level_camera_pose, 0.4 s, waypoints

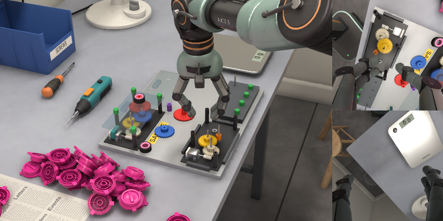R 213 519 1383, 0 100 0, -83 0 -55, 126, tips 0 -75 146, 12 74 147, -12 74 147. L 52 648 887, 6 100 -2, -99 6 10, 30, tips 0 24 145, 12 -23 147, -12 -23 147. Base. Camera 735, -2 59 81, 100 4 0
R553630596500600500417500445126t500500500i500500500m500500500 L513662472506600498401506510030t500500500i500500500m500500500 B500500500

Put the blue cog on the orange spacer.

L500668476501600500410501456030
